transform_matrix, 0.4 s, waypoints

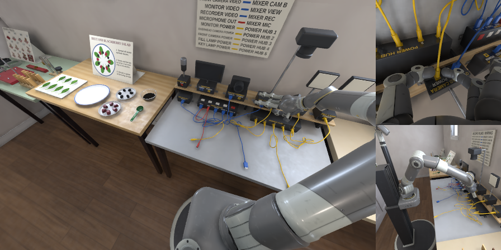R 713 -159 120, 48 37 -79, 9 88 47, 13, tips 0 -19 158, 30 119 161, 0 17 160, -30 122 160. Base. Head 16 52. Camera 12 177 700, 59 17 -79, 28 -96 0
matrix: -0.871 0.087 0.483 0.713 0.295 0.880 0.372 -0.159 -0.393 0.467 -0.792 0.120; gripper: 0.013; thumb: 0.000 -0.019 0.158; index: 0.030 0.119 0.161; middle: 0.000 0.017 0.160; ring: -0.030 0.122 0.160
base: 0.000 0.000 0.000
head: 0.281 0.906

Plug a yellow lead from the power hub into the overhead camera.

matrix: -0.872 0.086 0.482 0.703 0.294 0.880 0.373 -0.156 -0.393 0.466 -0.793 0.117; index: 0.030 0.124 0.157; ring: -0.030 0.126 0.156
head: 0.282 0.906
